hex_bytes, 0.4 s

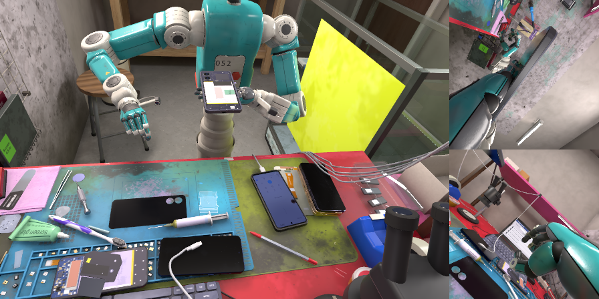R -121 384 423, 44 64 -63, 24 -76 -61, 8, tips 11 19 72, 11 44 73, 4 29 49, -7 26 43, -14 26 40. L 26 272 514, -47 -88 -7, 87 -47 14, 20, tips 36 -69 49, 18 -96 63, 2 -101 67, -12 -96 64, -26 -81 57. Camera 1273, 7 68 73, 100 -10 0

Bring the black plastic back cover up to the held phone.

7A6795914A585AD97DDF58008008008008008008008008008008008008008008008038047FE800800800AB281B8037FD80080080080080080080080080080180E80D
